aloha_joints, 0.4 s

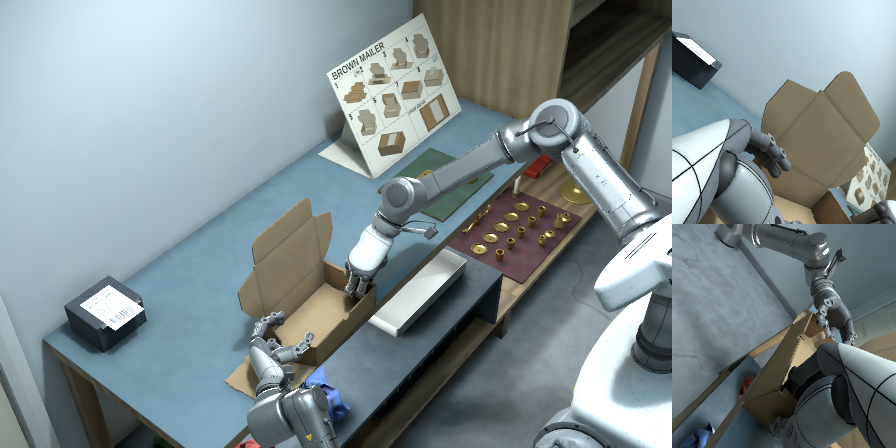R joints 97 53 -121 84 -20 30 82, 684 -126 37, 27 -3 -96, -6 100 -5, 4, tips 17 42 132, 25 63 134, 7 62 133, -11 47 60. L joints 23 18 -9 105 63 -44 51, 697 78 72, 8 -99 -14, -100 -7 -6, 56, tips 13 -16 134, 25 -88 135, 8 -88 135, -10 -43 70. Torso joints 620. Base. Camera -103 887 1289, 49 -59 -64, -78 -63 -2
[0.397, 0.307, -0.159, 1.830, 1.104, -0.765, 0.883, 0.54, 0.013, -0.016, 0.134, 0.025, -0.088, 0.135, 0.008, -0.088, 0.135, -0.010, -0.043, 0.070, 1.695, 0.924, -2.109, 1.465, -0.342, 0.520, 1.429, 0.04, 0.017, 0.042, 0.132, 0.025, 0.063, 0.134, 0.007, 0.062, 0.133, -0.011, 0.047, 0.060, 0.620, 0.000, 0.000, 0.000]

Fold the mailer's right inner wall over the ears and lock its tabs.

[0.395, 0.305, -0.159, 1.822, 1.112, -0.760, 0.873, 0.55, 0.012, -0.015, 0.134, 0.025, -0.087, 0.135, 0.007, -0.087, 0.135, -0.010, -0.044, 0.070, 1.681, 0.916, -2.109, 1.457, -0.343, 0.514, 1.424, 0.00, 0.015, 0.052, 0.129, 0.025, 0.060, 0.134, 0.007, 0.060, 0.133, -0.011, 0.047, 0.060, 0.619, 0.000, 0.000, 0.000]
